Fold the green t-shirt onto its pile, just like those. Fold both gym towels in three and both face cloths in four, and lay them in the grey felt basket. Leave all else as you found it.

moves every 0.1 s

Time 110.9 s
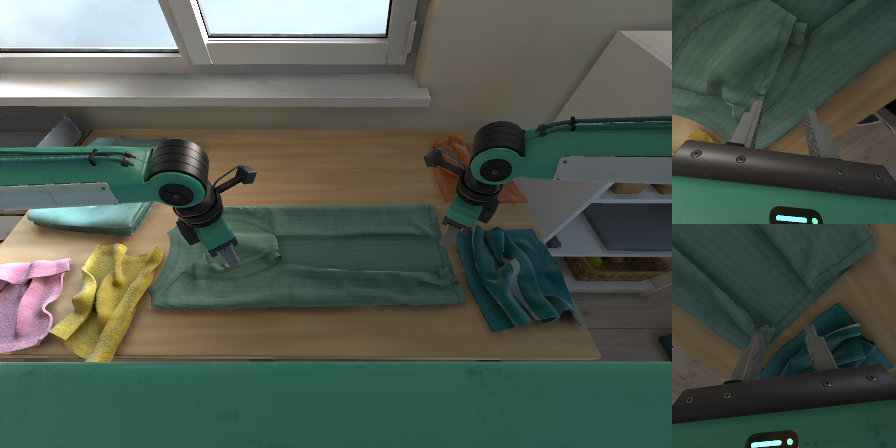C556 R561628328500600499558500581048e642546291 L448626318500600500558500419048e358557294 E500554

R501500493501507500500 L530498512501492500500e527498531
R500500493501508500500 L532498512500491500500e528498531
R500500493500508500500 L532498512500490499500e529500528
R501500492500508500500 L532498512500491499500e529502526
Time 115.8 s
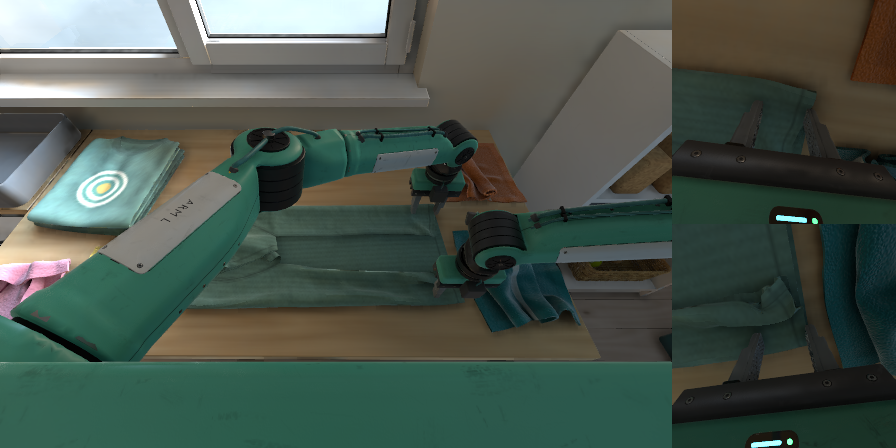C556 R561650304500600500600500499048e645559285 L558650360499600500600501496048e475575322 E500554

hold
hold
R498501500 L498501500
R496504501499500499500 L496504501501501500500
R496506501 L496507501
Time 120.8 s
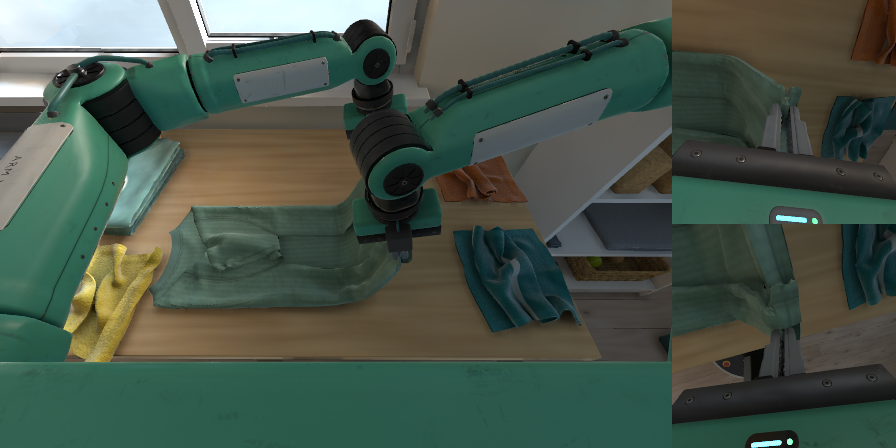C556 R527606304523597500597477499003e601531319 L525606361522598500597478495008e423557331 E500554

R485491499 L485490499500500498500
R492495499500500499500 L492494499
R497498499 L497498499
hold
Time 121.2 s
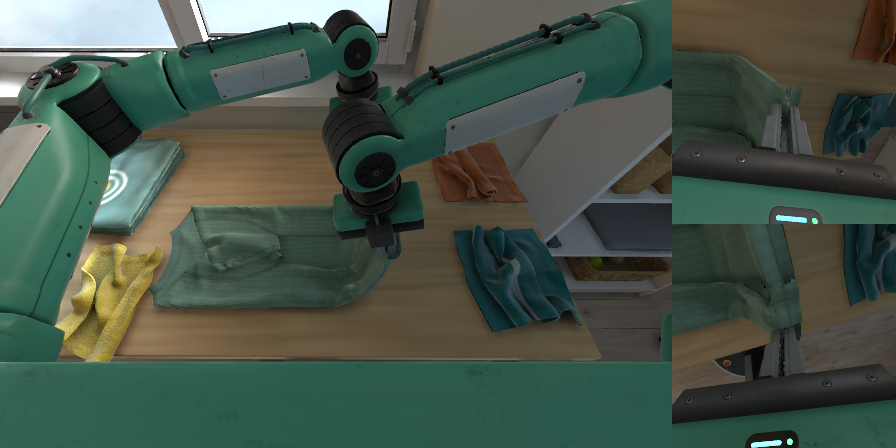C556 R521602304526597500597474499003e596529321 L519603361525597500597475495008e418557330 E500554

hold
hold
hold
L500500499500500499500
R501500498
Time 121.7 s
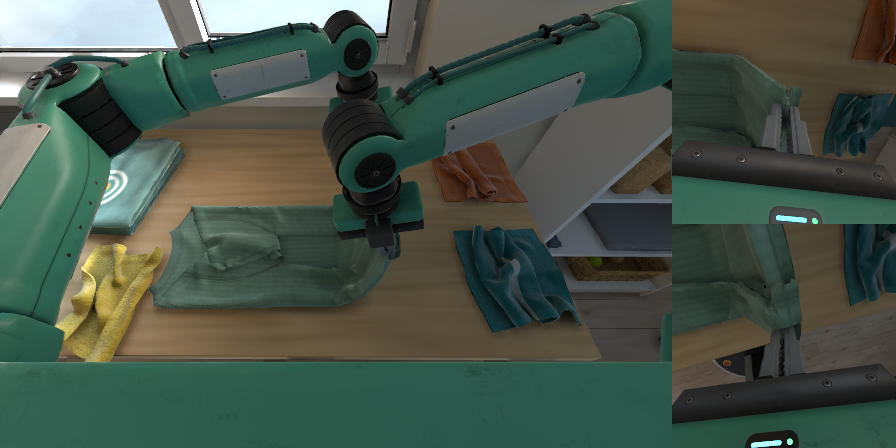C556 R521602304525597500597475499003e595529321 L519603361525597499597475495008e418557330 E500554

hold
R500499499
hold
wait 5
B500501500
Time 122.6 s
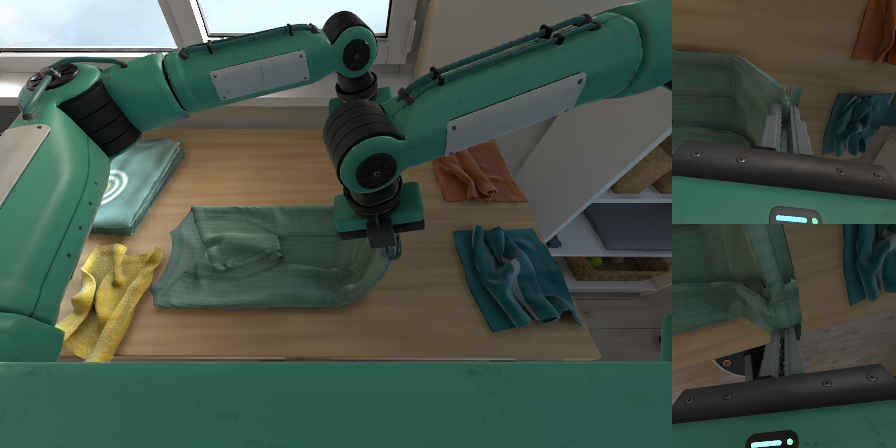C556 R521602304525597500597475499003e596529320 L519603361525597499597475495008e418557330 E500554

B500508500
B500519500
B500531500
B500542501
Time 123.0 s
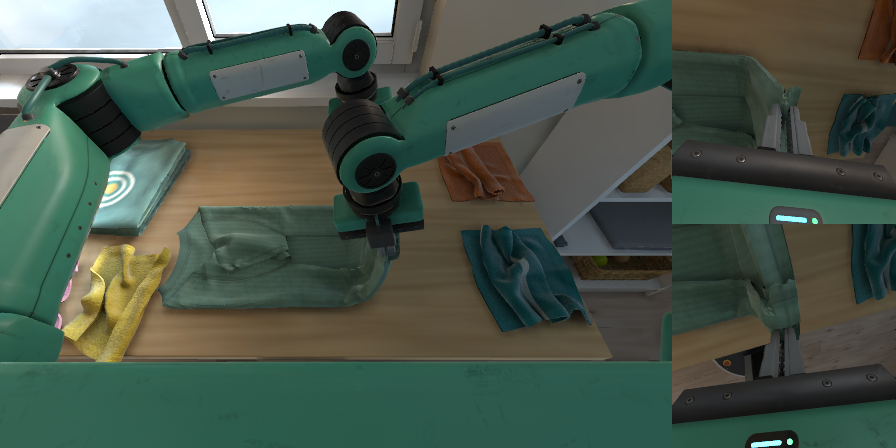C556 R521603304525597500597475499003e592529321 L518603361525597499597475495008e414557330 E500554

B500551501
B500557500
B500561500
B500562500
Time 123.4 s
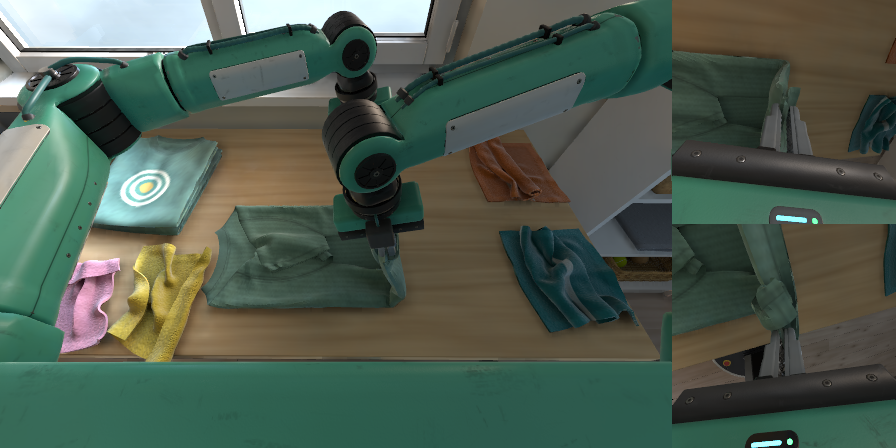C556 R521602304525597500597475499003e595529321 L519603361525597499597475495008e418557330 E500554

B501561500
B501558501
B500552501
B500544500
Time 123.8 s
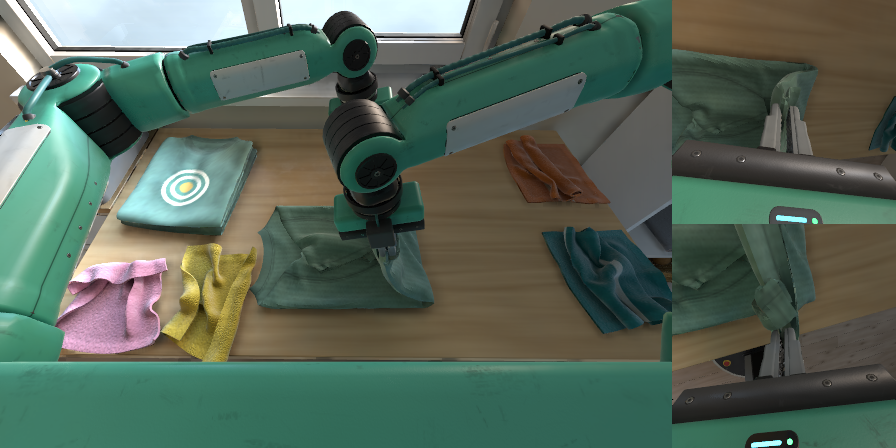C556 R522602304526597500597474499003e597529320 L519603361526597499597474495008e419557330 E500554

B500534500
B500522500
L503499499 B500509500
R503500499
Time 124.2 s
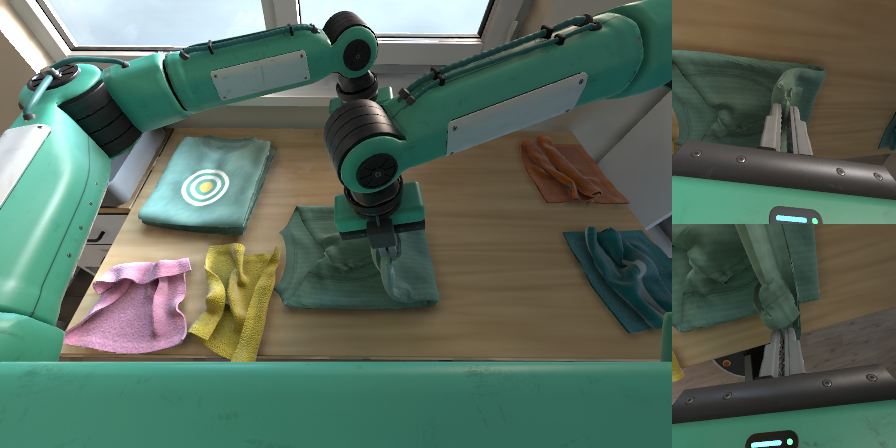C556 R522602304526597500597474499003e597529320 L520603361526597499596474495008e419557330 E500554

hold
hold
L497499499500500500500
L498499499
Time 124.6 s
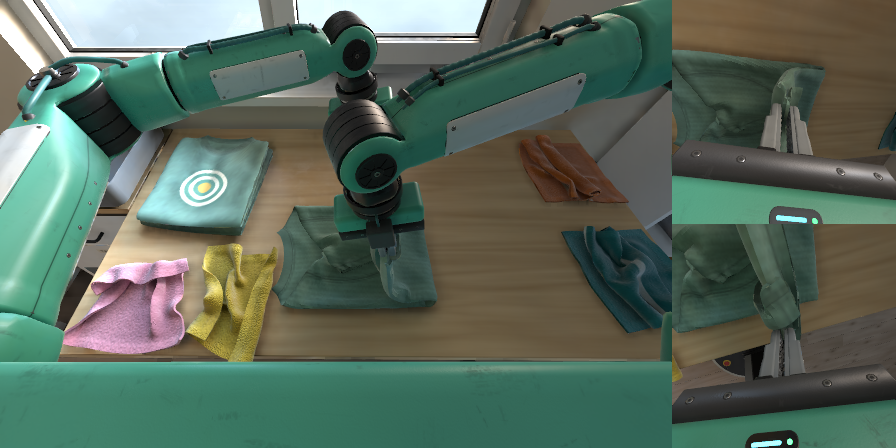C556 R521603304525597500597475499003e595529321 L519603361525597499597475495008e417557330 E500554

hold
hold
hold
hold
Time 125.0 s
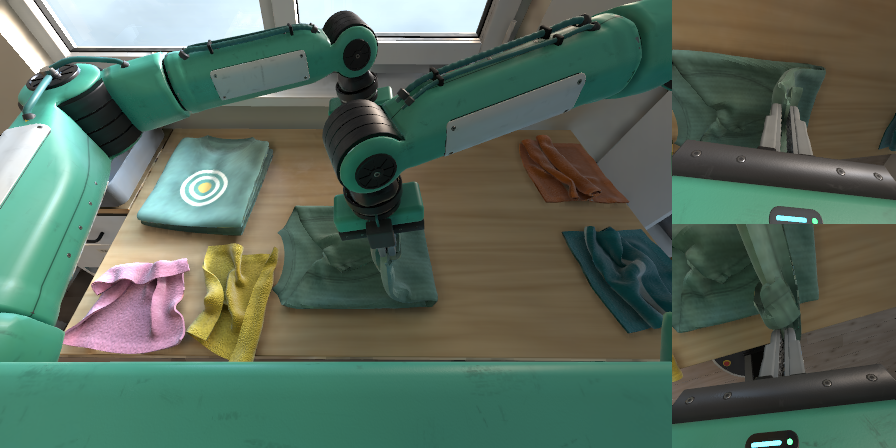C556 R521603304525597500597475499003e596529321 L519603361525597499597475495008e418557330 E500554

hold
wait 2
R497501499500500499500 L497501499500500499500
R493504498500500498500 L493504499500500498500
R486509498500500497500 L487508498500500496500
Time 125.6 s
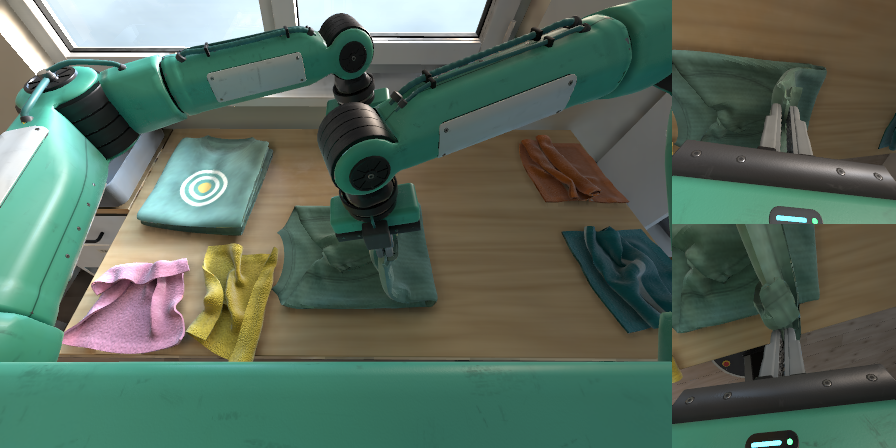C556 R520604303527596500596473499003e593529322 L518604361526596499596474495008e416558330 E500554

R480513498500500495500 L482512498500500495500
R475517497500500493500 L477518498500500494500
R472521497500500493500 L474521499500500492500
R471524498500500493500 L475523499500500492500
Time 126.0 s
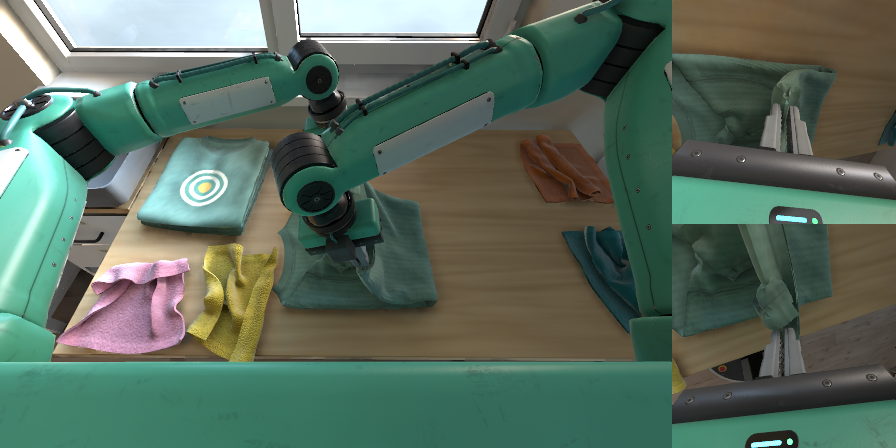C556 R510611303536593499593464499003e575533327 L508612360536593499593464496008e403566326 E500554

R473525498500500493500 L477524498500501492500
R475526499500500493500 L478526498500501492500e471521483
R475527499500500493500 L478527499500500493500
R477528499501500493500 L480528499500500494500
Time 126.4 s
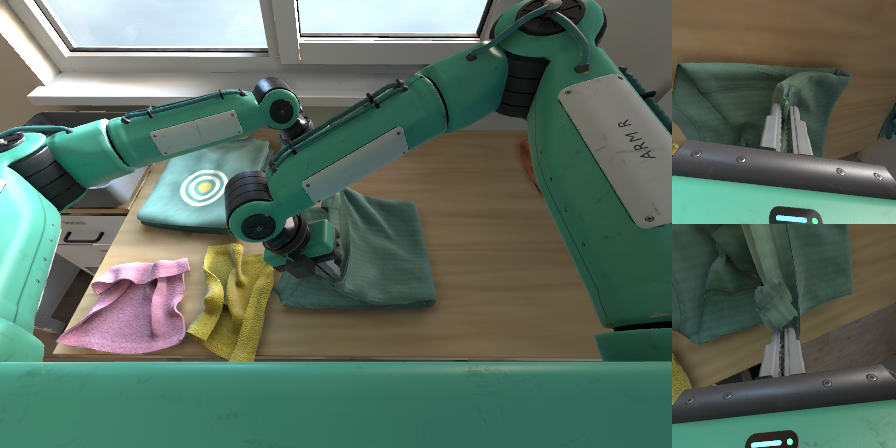C556 R498624303546589499589454499003e555541329 L498624360546589499589454495008e390575318 E500554

R479529499501500494500 L482530499500500494500
R481530499500500494500 L485530499500500493500
R483530499500500494500 L488530499500500494500
R487528499500500495500 L491527499500500495500
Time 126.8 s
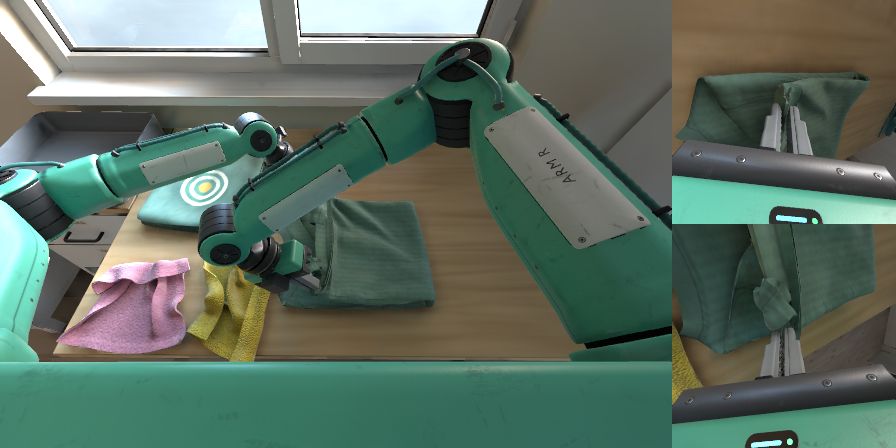C556 R489637303555583499583445499003e539552328 L491637360555584499584445495008e383585311 E500554

R491523499500500497500e480515495 L494522499501500496500e494512491
R495515499500500498500 L496515499501500497500
R498509499 L498509499
R499504499
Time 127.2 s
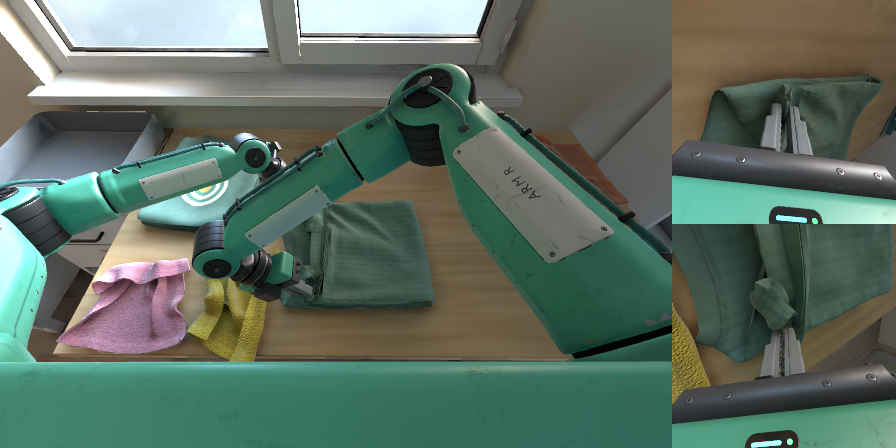C556 R486645303559581499581441499003e533557326 L489645360559581499581441495008e381589308 E500554

hold
hold
R501499499501500499500 L501499499
hold
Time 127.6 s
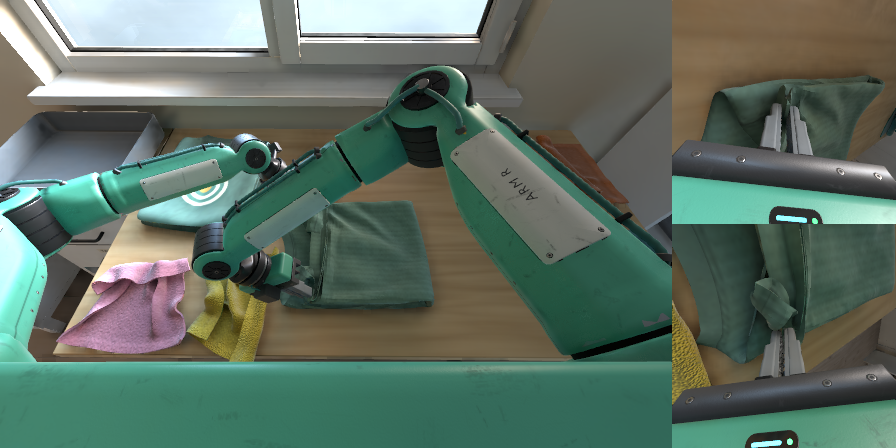C556 R486645303559581499581441498003e532557326 L489645360559581499581442495008e381589308 E500554

R501499499500500500500
hold
hold
L502498499
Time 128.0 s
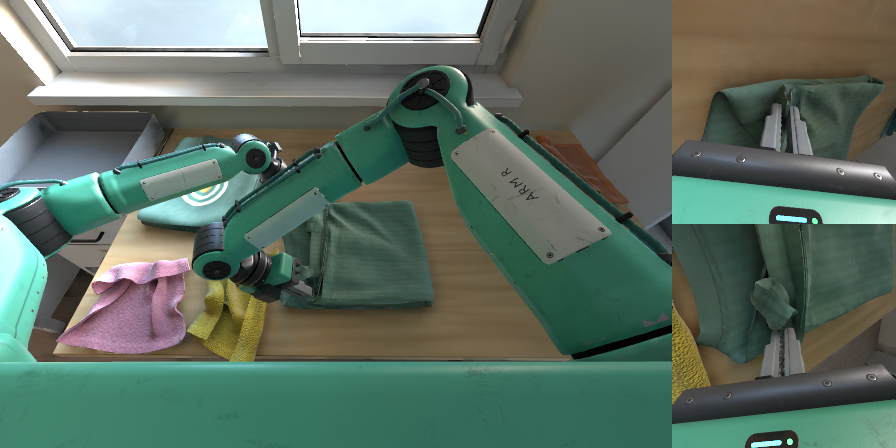C556 R486645303559581499581441499003e532557326 L489645360559581499581442495008e381590308 E500554

R502499500
hold
L501499500
hold
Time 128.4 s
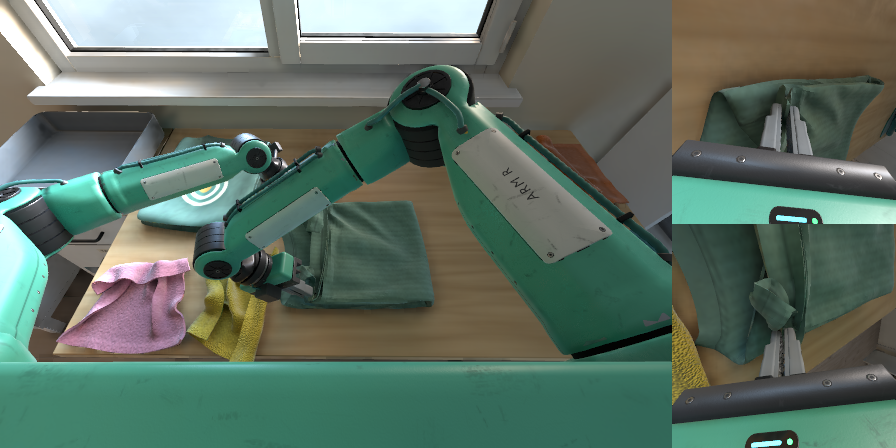C556 R486645303559581499581441499003e533557326 L489645360559581499581442495008e381589308 E500554

L501499499
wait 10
R500501498500500501500 L500501500
R499503498500500502511 L499503500499499501507
R498502499500500503500 L499503499499499503500
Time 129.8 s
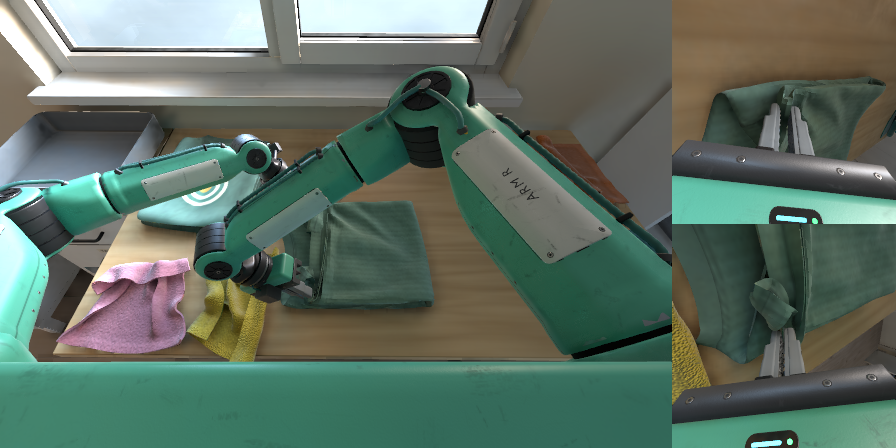C556 R486646303558582499582442499003e533557326 L489646361558581499581442496015e382590308 E500554

R498501499500500505523 L499501499500500505511
R499500499500500507500 L499499499500500507500
R499499499500500508508 L498499499500500509508
R498499500500500510500 L498500499501500510500
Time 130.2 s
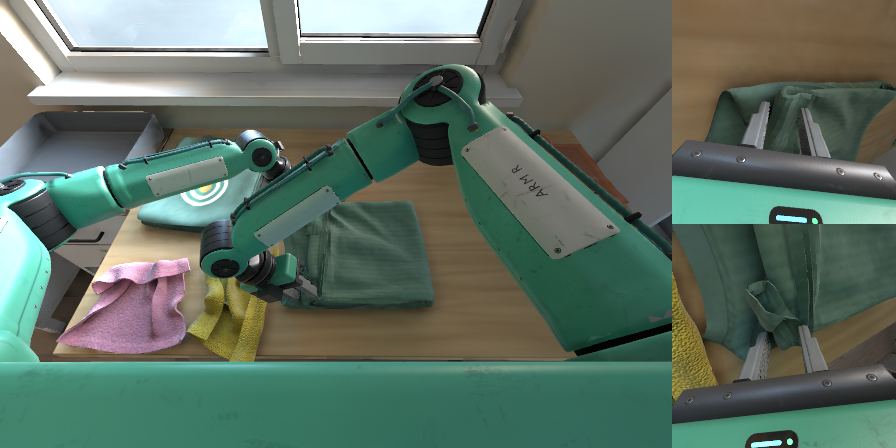C556 R485647303550587499587450499034e537557327 L488647361550587499587450496034e384587311 E500554

R497500500501500510500 L498500500501500510500
R499501499501500507500 L498500499500500508500
R499500499500500504500 L498499499500500505500
R499500499500500504500 L498501499500500504500
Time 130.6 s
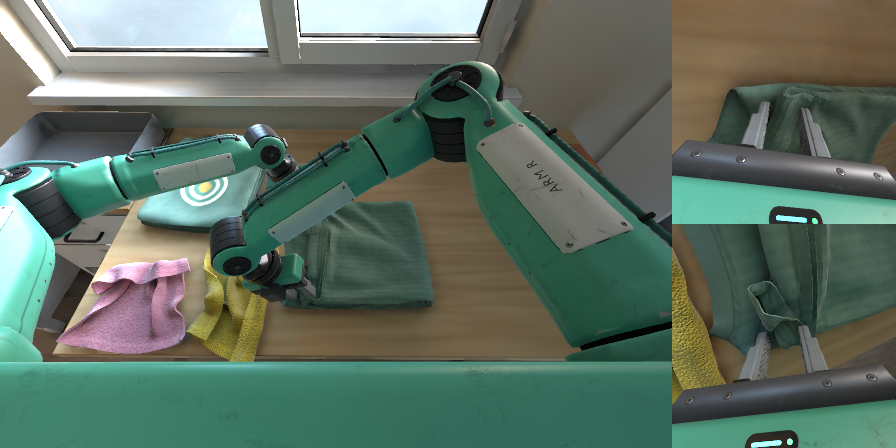C556 R483647303540592500592460498034e542557328 L486647361539592500592461496034e386584313 E500554

R498501499500500506497 L497501499500500506500
R497502499500500508509 L494501499500500509500
R495502499500500510500 L491501500500500511500
R492502499500500511500 L489502499500500512500
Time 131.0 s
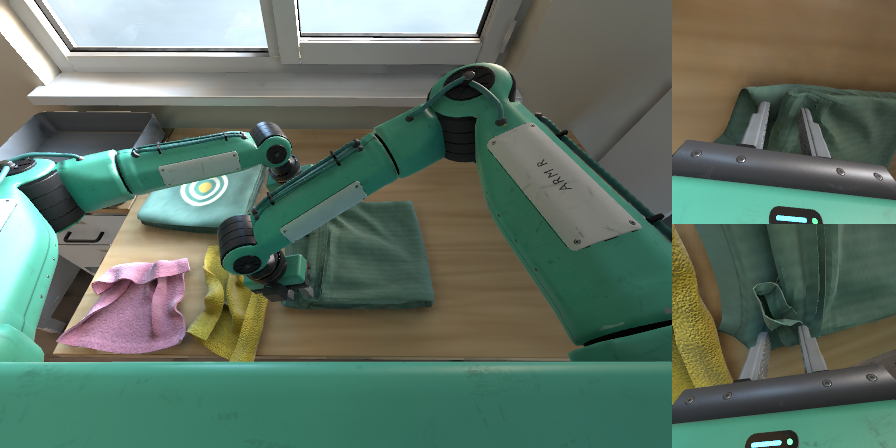C556 R482648303529596500596471498033e547558329 L483648361527596499596473496034e388582316 E500554

R490502499500500511497 L487502499500500512500e508488508
R488502499500500511500 L484502499500500511500
R486502499500500511496 L481501500501500510500
R482501499500500511500e504505500 L478502499500500510500
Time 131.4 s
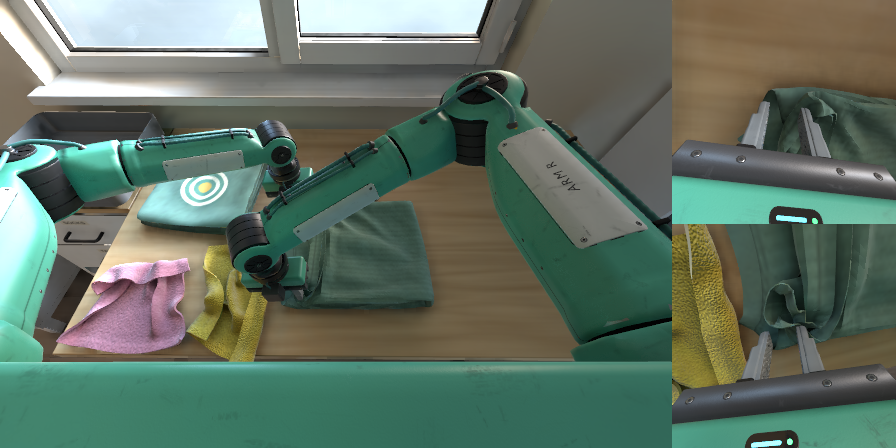C556 R476649303512599500599488498029e551560330 L476649361511599500599489495034e390577318 E500554

R480500500500500511504 L477500499500500509500
R486496499500500508500 L484495499500500506500
R494490499500500504506 L491490499500500504504
R499483500 L497483499
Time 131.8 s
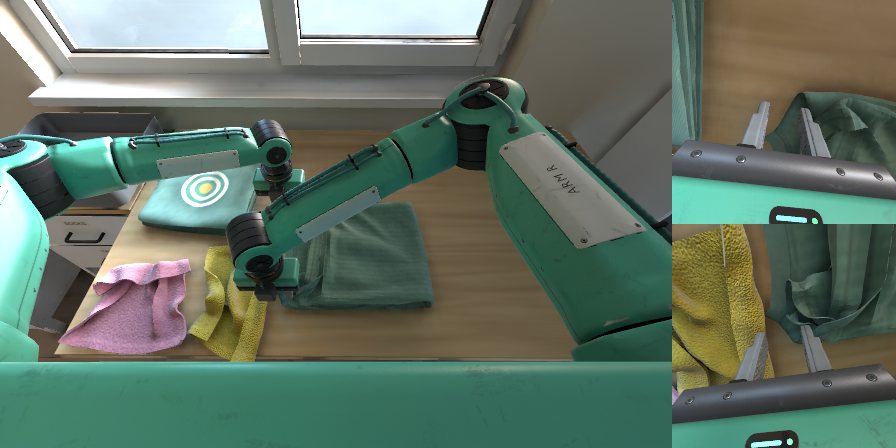C556 R470649303501600500600499498039e552562330 L469649361502600500600498495034e388575317 E500554

R503481499501500501505 L501479499500500501506
R507482499 L507481499
R510485500500500500503 L512485499500500500503
R512489501 L514488499
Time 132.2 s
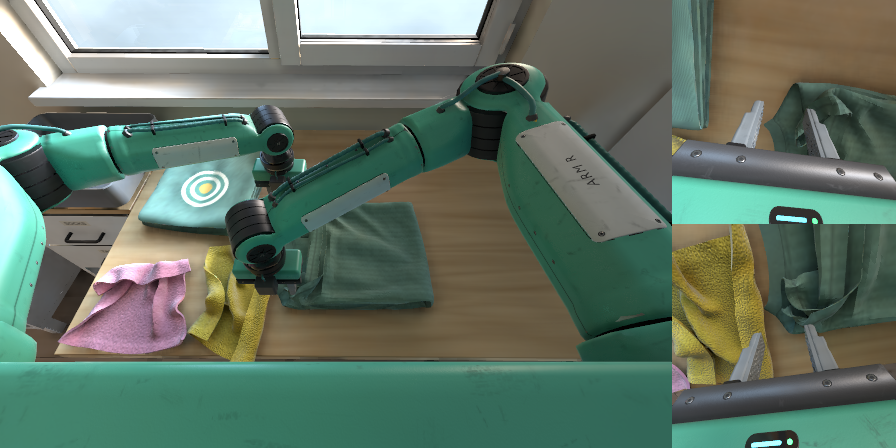C556 R471641303500600501600500498047e556557331 L470642361500600500600500495047e389572318 E500554

R511492500 L514491499
R509494500 L511494499
R506496499 L507497498
L503498499
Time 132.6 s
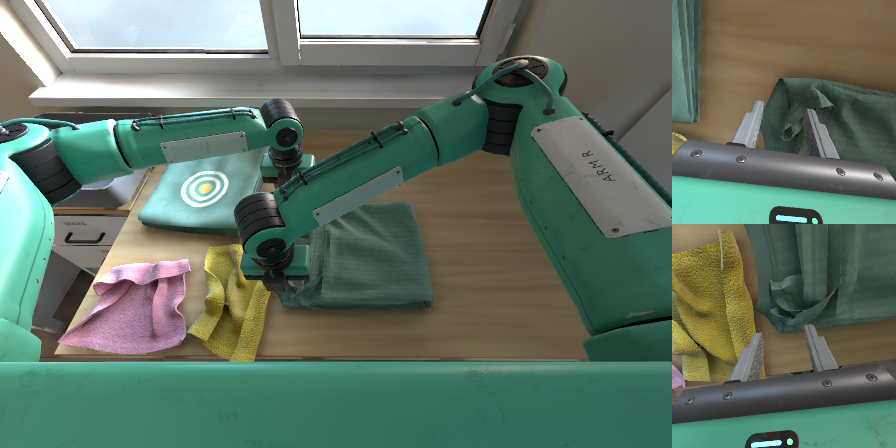C556 R476638304500600500600500499047e560556331 L475639360500600500600500495047e392571320 E500554

L501499499
hold
hold
L501499499500500500503
hold
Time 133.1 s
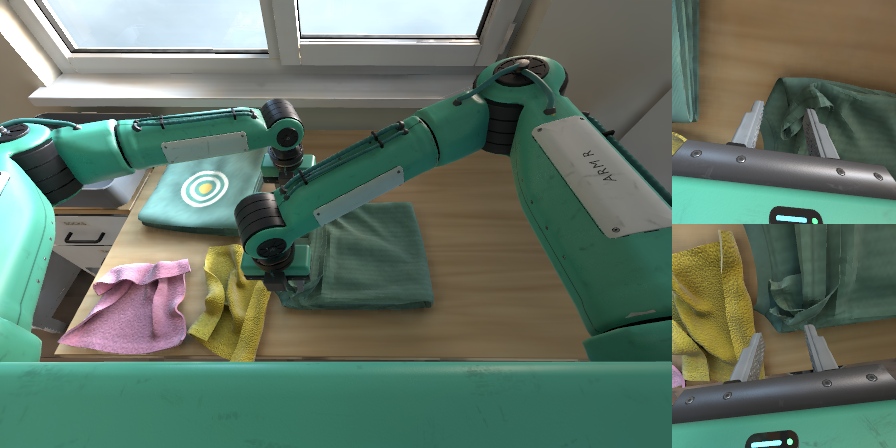C556 R476638304500600500600500498047e560556331 L475639360500600500600500495047e393571320 E500554

L502499499500501500504
R501499499 L503499499500503501500
R501499498 L504499498500504501500
L505499498500505501500
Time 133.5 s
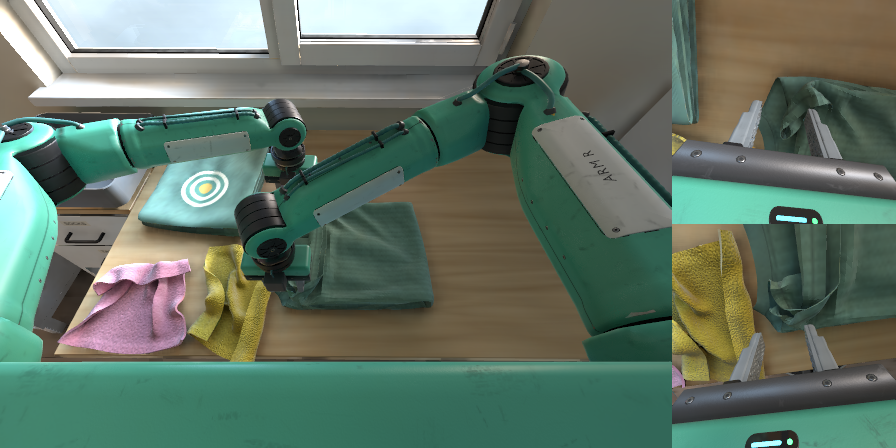C556 R476638303500600500600500498047e560556331 L476639360500600499600500492051e394571321 E500554

R501498498 L506499498500507501505
R502498497 L507499497500509501500
L508499497500510501505
R501499497 L509499496500511501500
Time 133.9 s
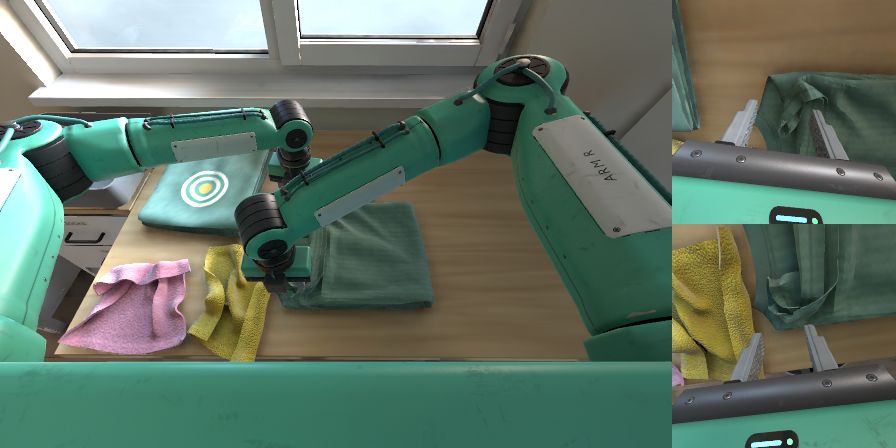C556 R476638303500600500600500498047e560555331 L479639359498600499598502479061e396571322 E500554

R501498496 L510499496499513502504
R501498496e500496500 L511499496499514502500
R502498496 L511499495499514502504e512497506
R502498496 L510499494500514502500e512494506
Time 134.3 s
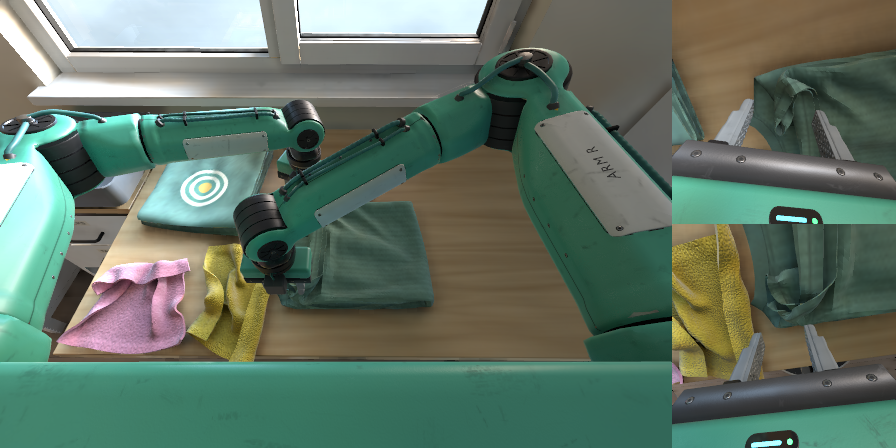C556 R476637302500600500600500498047e559553331 L483638358496600499592503461069e401569324 E500554

R501498497 L511498495500514502504
R501498497 L511499495499514502500
R501498496 L511499495499514502504
R502498496 L510499494500514502500
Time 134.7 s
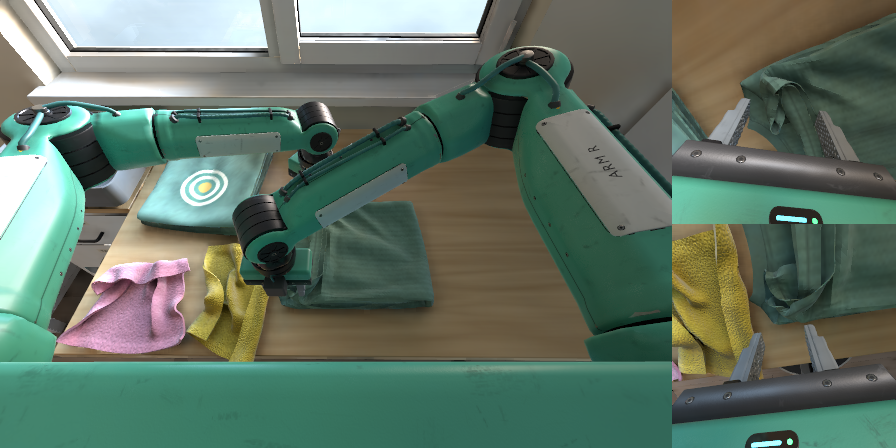C556 R476636300500600500600500498047e559553330 L488637356492600499580505440077e406568326 E500554

R501498496 L510499494500515501504
R501498496 L510499494499515501500
R501498496 L510499494499514502503
R501498496 L511499494499515502500
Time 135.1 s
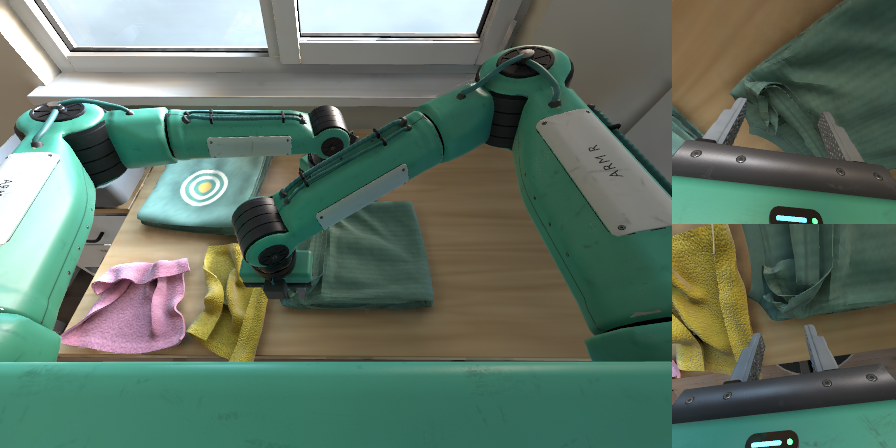C556 R477635299500600500600500498047e559553330 L492637354490600500564506423084e410567328 E500554

R501498496 L511500493498516503505
R501498496 L511502491497517503500
R501498496 L512502491497517503503
R501498496 L512503491498516503500e517498504
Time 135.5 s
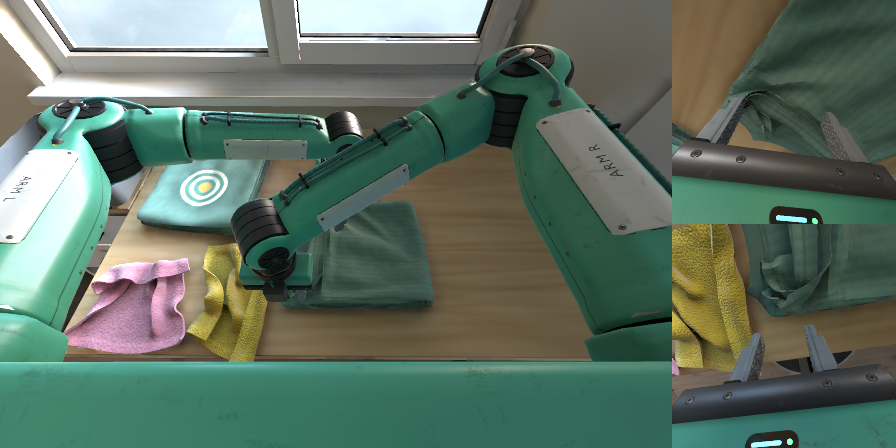C556 R477635297500600500600500498047e559552330 L497638350486599499542505409092e416567329 E500554

R501498496 L512504490498516502503e514499503
R501499496 L510505491497517502500e515500503
R501499496 L508505492497517503500e513502502
L507505493497517503500e513502502
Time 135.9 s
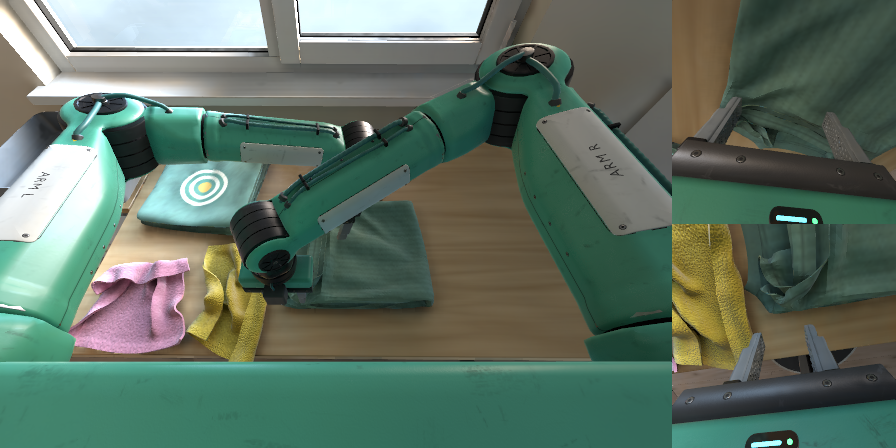C556 R477634296500600500600500498047e558552331 L501640347483598499520503402095e422567330 E500554

R500499497 L506507494498516502500
R500499497 L503507496499511501500
L501507498499506501500
R500499498 L499508499
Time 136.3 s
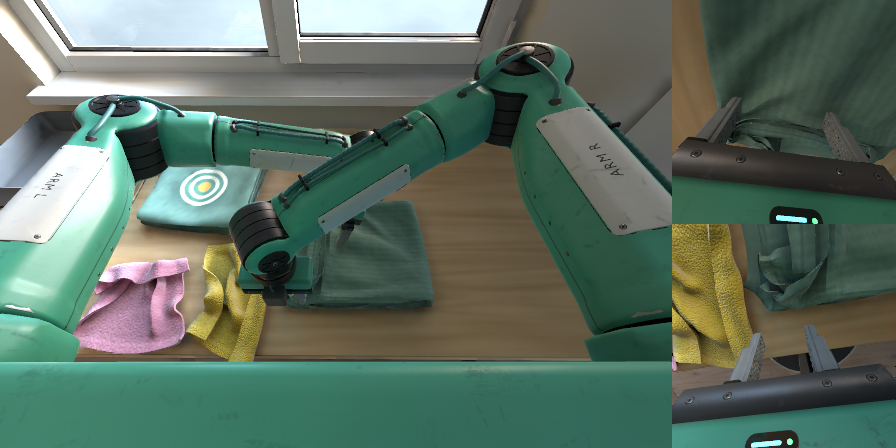C556 R477634296500600500600500498047e558552330 L503644345480598500499500400095e425567331 E500554

L499508499
L499508499
R500500498 L499508499
L499506499
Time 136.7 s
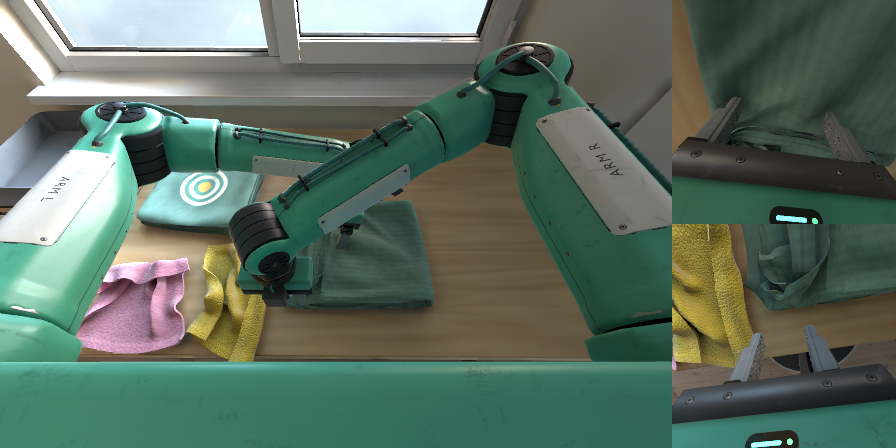C556 R477634295500600500600500498047e558552330 L502648345479598500499500400095e425570330 E500554

L499504499
L499503499
hold
L499500499
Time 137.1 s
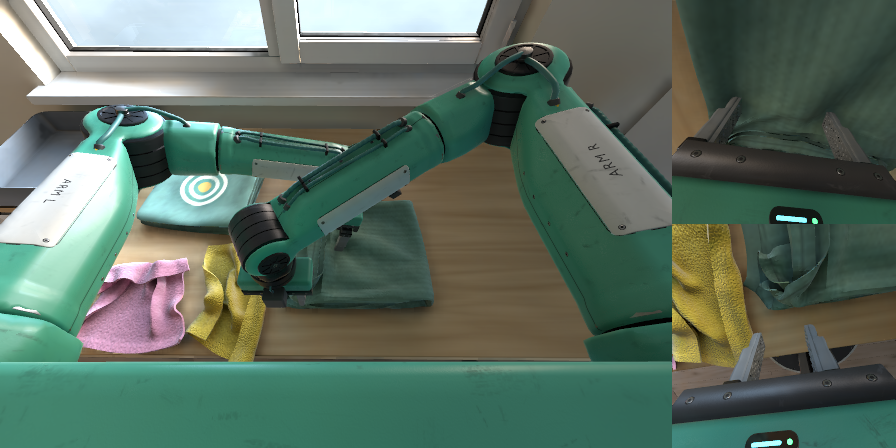C556 R477634295500600500600500498047e558552330 L502649345480598500499500400095e425571330 E500554

L498500499
L496500499
L495500499
L494500499
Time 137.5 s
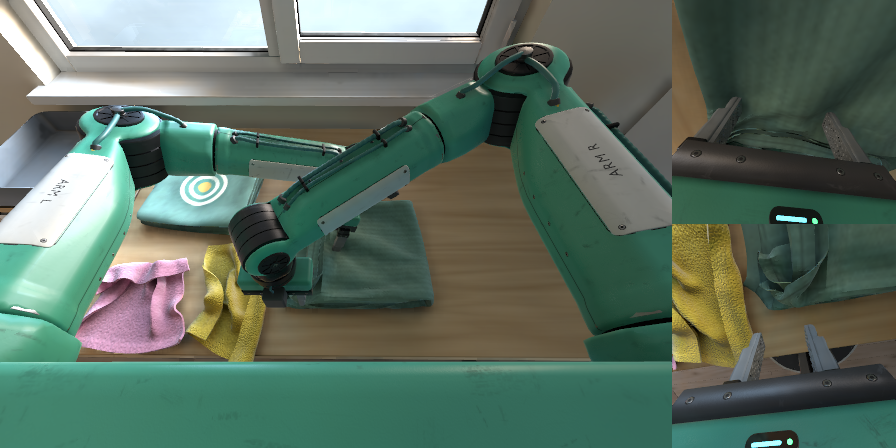C556 R477634295500600500600500498047e558552330 L501650345480598500499500400095e424571330 E500554

L492501500
L490501500
L488500499
L486500499500500498500
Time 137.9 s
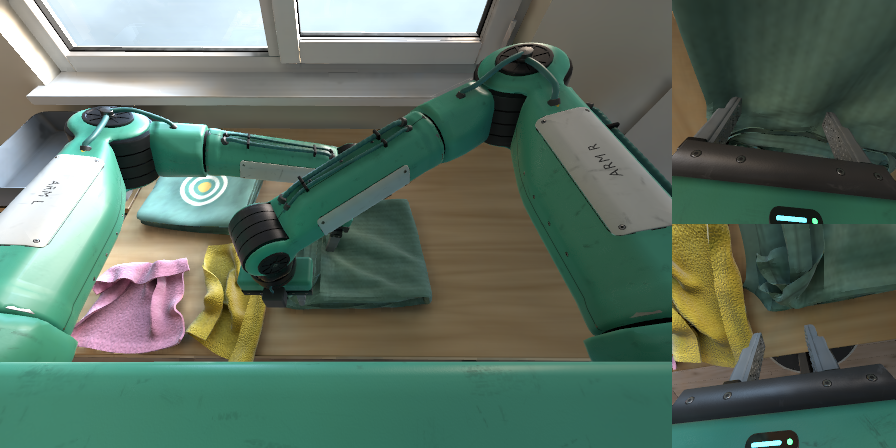C556 R477634295500600500600500498047e558552330 L496650345480598500499500400095e419571329 E500554

L485500499500500497500
R500499499 L484499499500500497500
L483499500500500497500
L483500500500500496500e480498494
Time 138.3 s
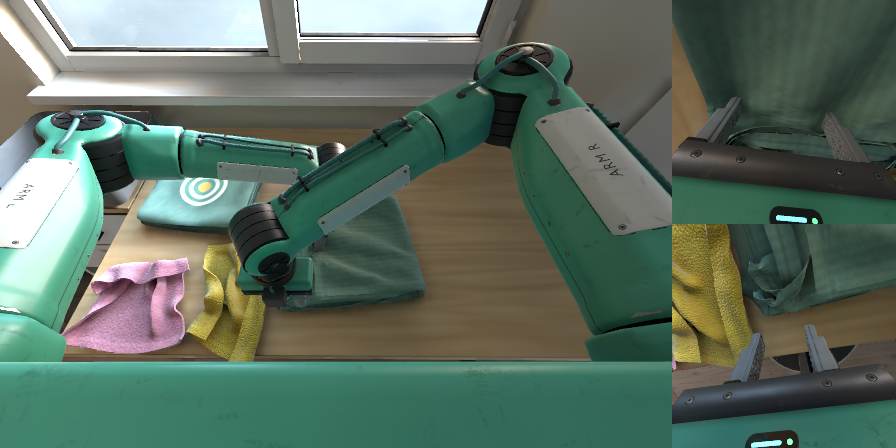C556 R477634295500600500600500498047e558552330 L489650345485599500499500400095e410571327 E500554

L484500499500500496500
L484499499500500497500
L483500499500500497500
L482500499500500496500
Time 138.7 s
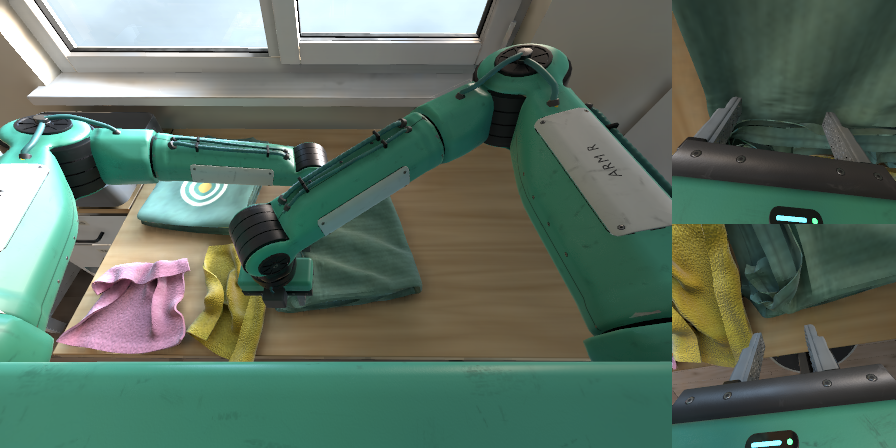C556 R477634295500600500600500498047e558552330 L482651345490600500499500400095e400571324 E500554

L481500499500500496500
L480500499500500497500
L481500500500500497500
L485500499500500496500
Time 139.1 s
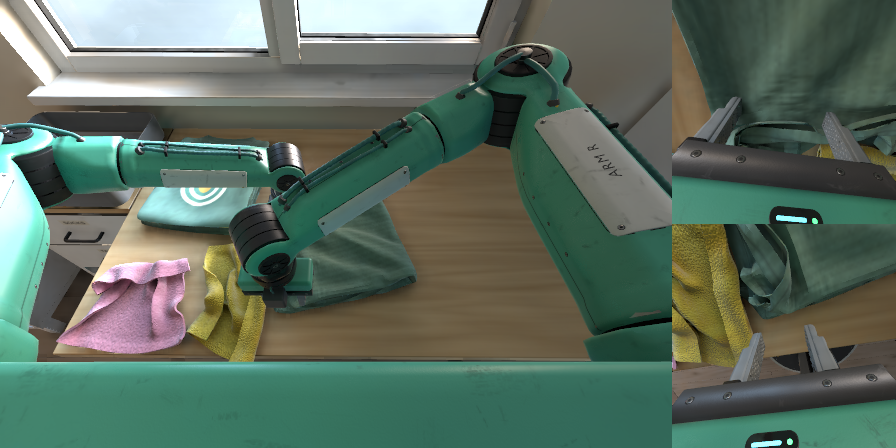C556 R477634295500600500600500498047e558552331 L473651346496600500498500400095e390571319 E500554

L488500499500500496500
L492496500
L496490500500500499494
L498484500500500500500
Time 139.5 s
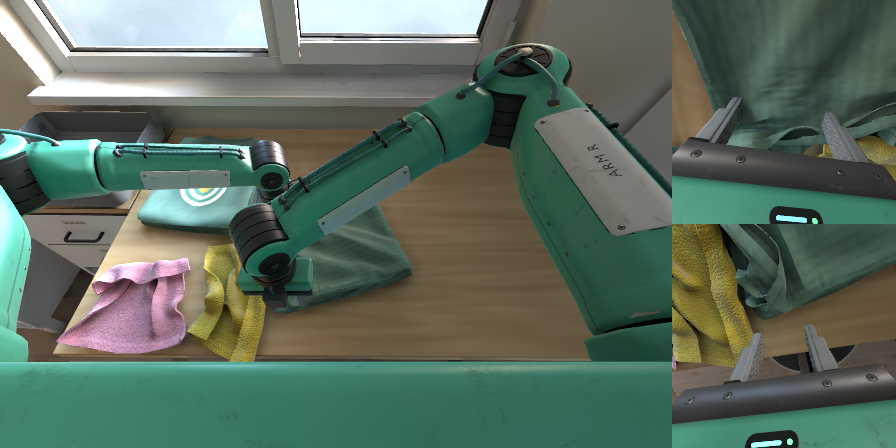C556 R477634295500600500600500498047e558552331 L469650346500600500498500400093e384570316 E500554

L499482500500499501497e499489501
L500483501500496500500e502491502
L502485501500493500496e502493502
L503488501500492500500
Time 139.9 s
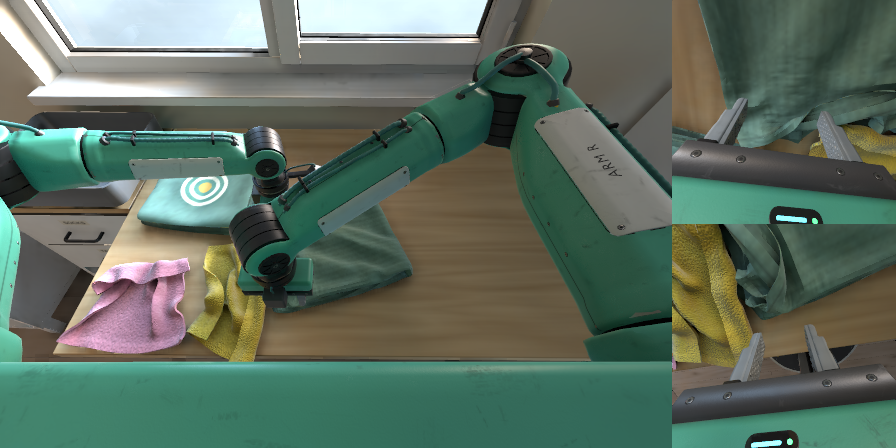C556 R477634295500600500600500498047e558552331 L469642346500600500504500400082e383566316 E500554

L505489502500491500495
L505491502500492500500
L505492502500493500497
L505494502500494500500
